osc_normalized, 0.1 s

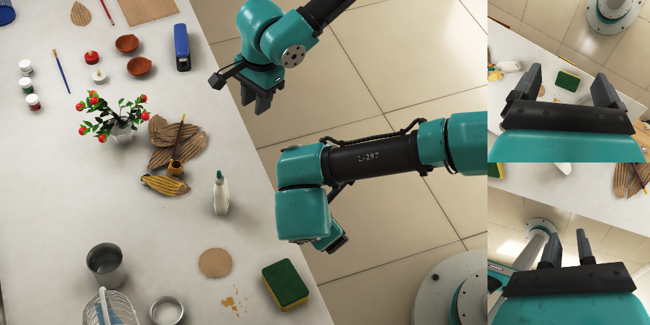R 734 -105 249, 9 12 -99, 67 -74 -3, 28. L 635 187 231, -28 -46 -84, -54 80 -26, 84. Camera 793 889 1331, -2 -61 -79, -100 6 -3

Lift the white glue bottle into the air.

[0.093, 0.082, -0.017, 0.015, -0.023, 0.107, 0.41, 0.068, -0.053, -0.055, -0.058, 0.072, 0.086, -0.79]
